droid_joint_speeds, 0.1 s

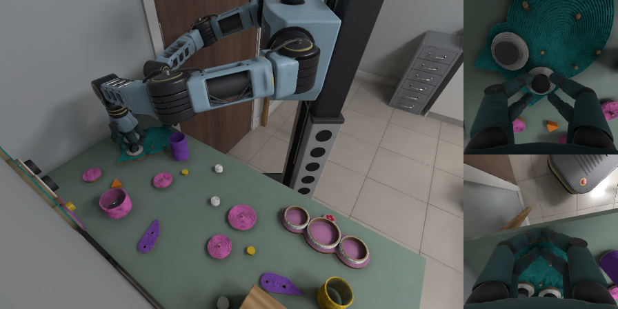R joints 70 12 -86 81 -110 86 115, 465 8 29, 0 0 -100, -69 72 0, 0, tips 19 -6 130, 19 7 130, -19 6 130, -19 -8 130. L joints 86 23 -104 65 -87 74 -156, 572 140 45, 0 0 -100, -95 32 0, 24, tips 19 20 131, 19 -20 131, -19 -20 131, -19 20 131. Torso joints 666. Base. Camera 208 746 618, 1 -70 -72, -100 -1 -1

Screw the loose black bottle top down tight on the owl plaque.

[0.17, 0.54, 0.19, 0.68, 0.21, 0.28, 0.07, 1.00, 0.000, 0.000, 0.000, 0.000, 0.000, 0.000, 0.000, 0.000, 0.000, 0.000, 0.000, 0.000, 0.10, 0.01, 0.05, 0.04, 0.04, 0.12, 0.02, 0.76, 0.000, 0.000, 0.000, 0.000, 0.000, 0.000, 0.000, 0.013, -0.005, 0.000, 0.000, 0.000, 0.001, 0.000, 0.000, 0.00]
